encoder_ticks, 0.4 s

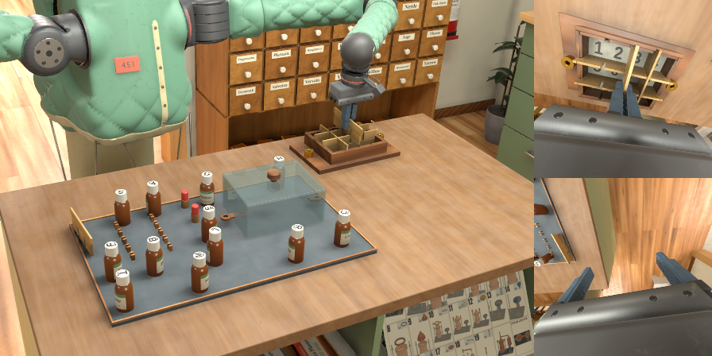R joints -1 111 10 106 112 -93 19, 598 -619 284, 0 0 -100, 0 -100 0, 110. L joints 97 77 -93 129 96 -94 -134, 556 393 84, -6 1 -100, -10 -99 0, 3. Torso joints 529. Base. Camera 1794 -727 861, -71 50 -50, 56 83 4
2042,3307,2166,3256,3328,991,2261,110,3155,2926,986,3517,3139,976,525,3,529,0,0,2048

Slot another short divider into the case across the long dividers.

2042,3307,2166,3256,3328,991,2261,110,3147,2926,983,3516,3130,984,525,0,529,0,0,2048
